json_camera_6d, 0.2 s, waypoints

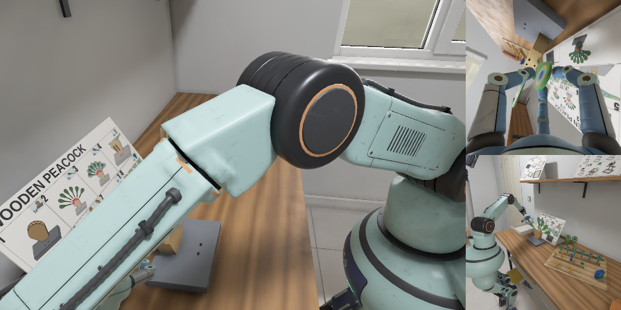R -184 186 504, 6 5 100, -100 -6 7, 34, tips 0 -25 146, 22 12 146, -22 12 147. Base. Camera 595, 2 -85 -52
{"arm": {"position": [-0.184, 0.186, 0.504], "rotation": [-0.061, 0.997, -0.048, -0.996, -0.058, 0.066], "gripper": 0.034, "thumb": [0.000, -0.025, 0.146], "index": [0.022, 0.012, 0.146], "middle": [-0.022, 0.012, 0.147]}, "base": [0.000, 0.000, 0.000]}

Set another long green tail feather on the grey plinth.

{"arm": {"position": [-0.185, 0.186, 0.490], "rotation": [-0.061, 0.997, -0.048, -0.996, -0.058, 0.065], "gripper": 0.033, "thumb": [0.000, -0.024, 0.146], "index": [0.021, 0.012, 0.146], "middle": [-0.021, 0.012, 0.147]}, "base": [0.000, 0.000, 0.000]}
